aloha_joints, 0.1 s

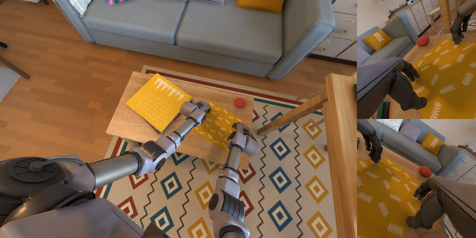R joints 25 -12 49 4 -35 -12, 604 -106 448, 3 13 -99, 97 21 6, 52, tips 15 13 125, 23 80 126, 5 81 125, -14 80 122, -35 81 110. L joints 25 -12 49 3 -35 -10, 603 105 449, 3 -13 -99, -98 21 -6, 52, tips 15 -14 124, 24 -81 125, 5 -81 125, -14 -80 122, -35 -81 109. Torso joints 232. Base. Camera 206 31 1319, 30 20 -93, 56 -83 0
[0.429, -0.207, 0.855, 0.051, -0.608, -0.182, 0.54, 0.015, -0.014, 0.124, 0.024, -0.081, 0.125, 0.005, -0.081, 0.125, -0.014, -0.080, 0.122, -0.035, -0.081, 0.109, 0.435, -0.201, 0.848, 0.073, -0.608, -0.203, 0.54, 0.015, 0.013, 0.125, 0.023, 0.080, 0.126, 0.005, 0.081, 0.125, -0.014, 0.080, 0.122, -0.035, 0.081, 0.110, 0.232, 0.000, 0.000, 0.000]

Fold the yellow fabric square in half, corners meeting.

[0.466, -0.202, 0.762, 0.052, -0.575, -0.172, 0.54, 0.015, -0.014, 0.124, 0.023, -0.081, 0.125, 0.005, -0.081, 0.125, -0.014, -0.080, 0.122, -0.035, -0.081, 0.109, 0.478, -0.196, 0.748, 0.070, -0.577, -0.192, 0.55, 0.015, 0.013, 0.125, 0.024, 0.080, 0.125, 0.005, 0.081, 0.126, -0.014, 0.080, 0.122, -0.036, 0.081, 0.110, 0.232, 0.000, 0.000, 0.000]
